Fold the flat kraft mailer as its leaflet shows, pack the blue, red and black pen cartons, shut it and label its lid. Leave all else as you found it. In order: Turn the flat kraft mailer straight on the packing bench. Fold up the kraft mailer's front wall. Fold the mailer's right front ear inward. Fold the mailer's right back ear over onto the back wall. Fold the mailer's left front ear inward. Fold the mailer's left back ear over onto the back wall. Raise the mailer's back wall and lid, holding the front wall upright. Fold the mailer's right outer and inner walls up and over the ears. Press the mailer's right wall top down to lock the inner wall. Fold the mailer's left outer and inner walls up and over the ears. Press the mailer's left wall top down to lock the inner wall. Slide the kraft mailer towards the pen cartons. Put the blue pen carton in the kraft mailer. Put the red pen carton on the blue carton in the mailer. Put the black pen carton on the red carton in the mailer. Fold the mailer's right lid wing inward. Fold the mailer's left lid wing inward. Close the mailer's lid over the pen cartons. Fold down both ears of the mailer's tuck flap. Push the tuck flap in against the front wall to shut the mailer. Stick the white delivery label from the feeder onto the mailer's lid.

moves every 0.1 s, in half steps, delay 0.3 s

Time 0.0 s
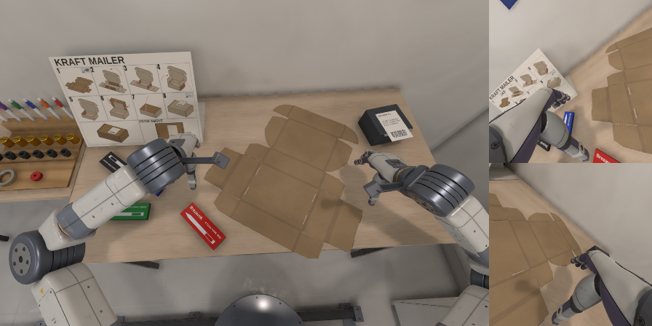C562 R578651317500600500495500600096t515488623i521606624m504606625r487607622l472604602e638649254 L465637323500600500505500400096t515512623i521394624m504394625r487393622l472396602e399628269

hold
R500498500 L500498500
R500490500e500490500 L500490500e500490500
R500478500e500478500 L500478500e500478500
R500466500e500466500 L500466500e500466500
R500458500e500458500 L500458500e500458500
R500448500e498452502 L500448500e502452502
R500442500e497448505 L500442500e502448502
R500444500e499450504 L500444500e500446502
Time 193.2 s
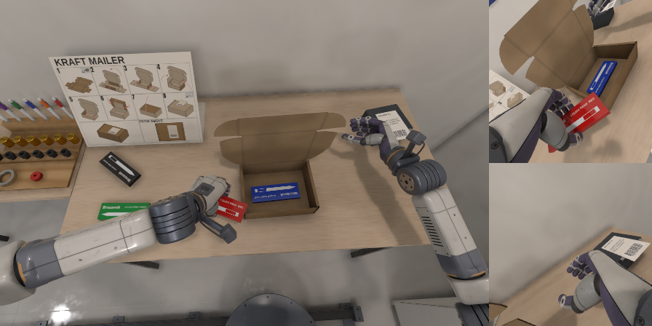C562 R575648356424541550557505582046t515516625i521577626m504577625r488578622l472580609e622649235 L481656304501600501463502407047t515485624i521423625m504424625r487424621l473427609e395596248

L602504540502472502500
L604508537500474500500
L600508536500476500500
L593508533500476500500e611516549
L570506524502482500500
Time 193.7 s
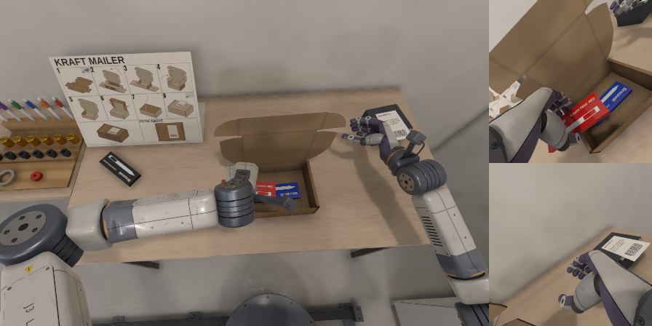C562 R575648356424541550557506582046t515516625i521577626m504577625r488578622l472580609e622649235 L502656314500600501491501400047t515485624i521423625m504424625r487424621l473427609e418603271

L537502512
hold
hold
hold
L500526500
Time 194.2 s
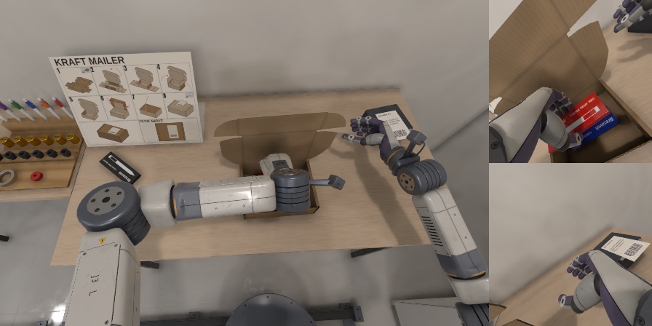C562 R576648356424541550557506582046t515516625i521577626m504577625r488578622l472580610e622649235 L522657321500600501508501400047t515485624i521423625m504424625r487424621l473427609e441608281

L502554500
L500578498
L500582498e507534489
L500570498
L502546500
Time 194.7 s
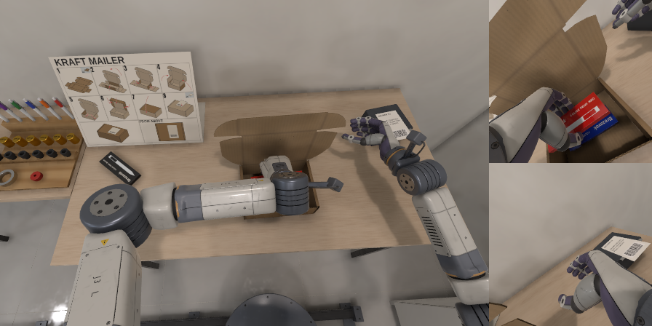C562 R575648356424541550557505582046t515516625i521577626m504577625r488578622l472580609e622649235 L521660321500600502508502400047t515485624i521423625m504424625r487424621l473427609e441610280

L502524500
hold
hold
hold
Lt500490499i500505500m500503500r500501500
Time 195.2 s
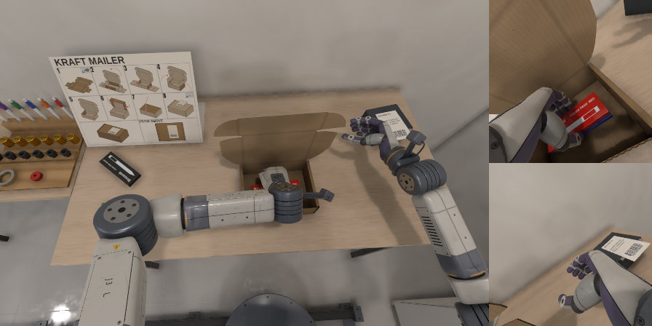C562 R575648356424541550557505582046t515516625i521577626m504577625r488578622l472580610e622649235 L522676321500600502507502400047t515485624i521423625m504424625r487424621l473427609e442617278

Lt501500500i500501500m500501500r500501500
L498498500t500502500i500498500m500498500r500498500l500498500
Lt500504500i500496500m500496500r500496500l500495500
Lt499509500i500489500m500488500r500488500l500486500
Lt499520500i500478500m500479500r500483500l499475496
Lt500516500i500483500r500483500
Lr500487500l500488496
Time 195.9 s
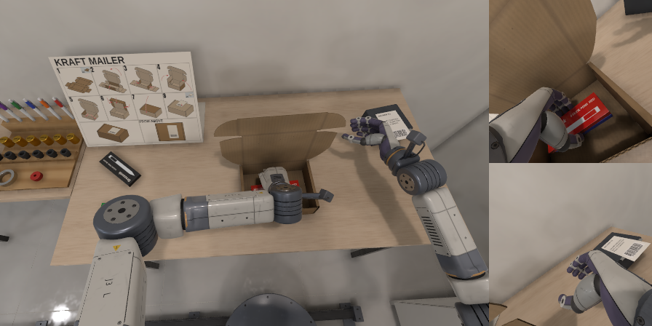C562 R575648356424541550557505582046t515516625i521577626m504577625r488578622l472580609e622649235 L521676321500600502508502400052t516488624i521421625m504422626r487423622l473426609e442617278

hold
hold
hold
L500496500
L500476500
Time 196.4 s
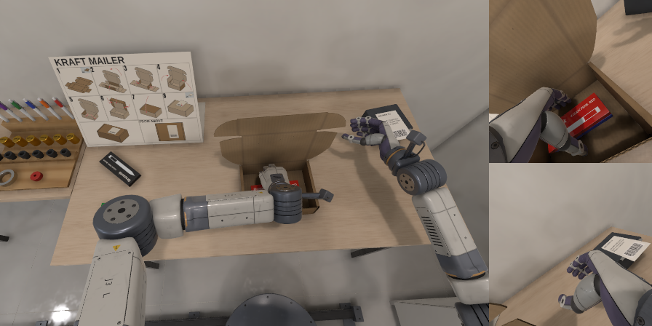C562 R575648356424541550557505582046t515516625i521577626m504577625r488578622l472580610e622649235 L521676321500600502508502400090t515506625i521401626m504401626r487401622l472401605e442617278

L500442500
L492416499e486460512
L476404497500504500500e469448510
L446420494500510502500
L415454490498516502500
L393482489498518500500
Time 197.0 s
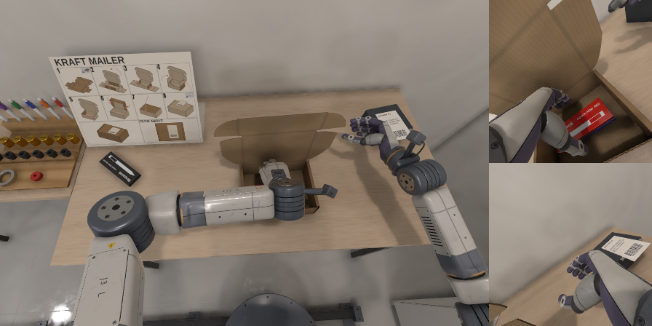C562 R575648356424541550557506582046t515516625i521577626m504577625r488578622l472580610e622649235 L521667320500600502508502400090t515506625i521401626m504401626r487400622l472401605e441613279

L383494488498520500500e381472434
L383496486500520500500e386466424
L387494485500520500500e393464417
L387496487500520500500e400466408
L385494488500520500500e411464403
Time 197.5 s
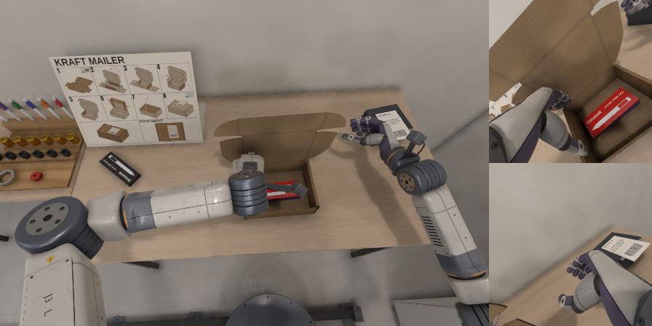C562 R575648356424541550557505582046t515516625i521577626m504577625r488578622l472580610e622649235 L501656318500600501495501400090t516506625i521401626m504401626r487400622l472401605e419604271

L384496490500520500500e421462400
L384498494500520500500e435462404
L385502504498518500500
L383506514498518500500
L388510527500516500500
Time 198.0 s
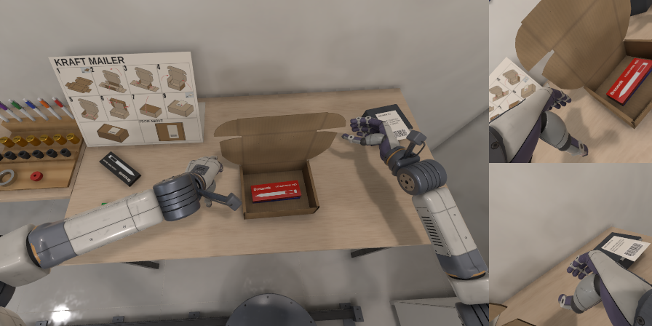C562 R575648356424541550557506582046t515516625i521577626m504577625r488578622l472580610e622649235 L473655315500600502478502403090t516506625i521401626m504401626r487400622l472401605e395595249

L391514535500516500500
L392516542500514500500
L394518546500514500500
L392518546500514500500
L396518546500514500500
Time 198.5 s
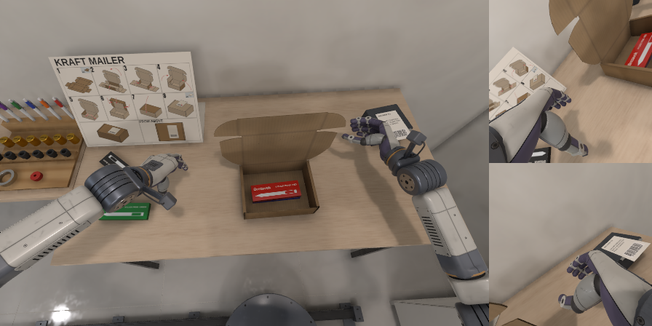C562 R575648356424541550557505582046t515516625i521577626m504577625r488578622l472580609e622649235 L445656319500600501464501407090t516506625i521401626m504401626r487400622l472401605e387589232

L394518546502514500500
L394518546502516500500e513512530
L394518544502516500500
L396516546500514502500
L398518544500514502500
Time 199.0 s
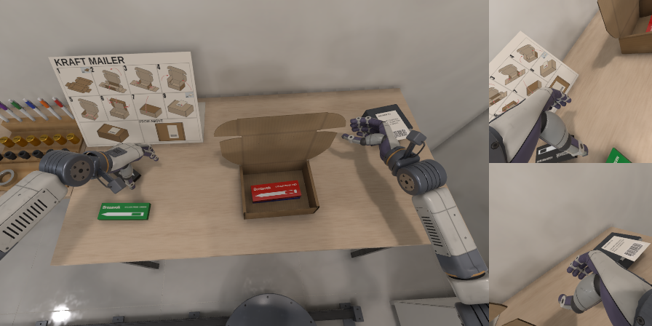C562 R575648356424541550557505582046t515516625i521577626m504577625r488578622l472580609e622649235 L419661330501600501453501412090t516506625i521401626m504401626r487400622l472401605e387590233

L404516543500512502500
L428514530500510500500
L464508514
L488502503
hold
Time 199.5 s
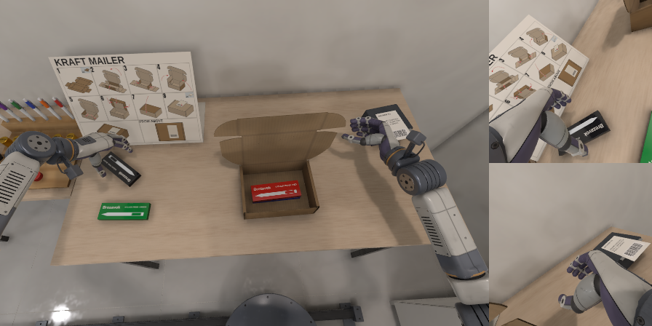C562 R575648356424541550557506582046t515516625i521577626m504577625r488578622l472580609e622649235 L394665341501600501443501418090t516506625i521401626m504401626r487400622l472401605e394596246

L498498500
L500504500t500495500i500505500m500505500r500505500l500503501
L500526500502500502500t500497501i500501500m501500500l500504502
L498548496t500493501i500503501m500501500r500505500l500504502
L500562496t499497500i500504500m500504500r500504500l500504502
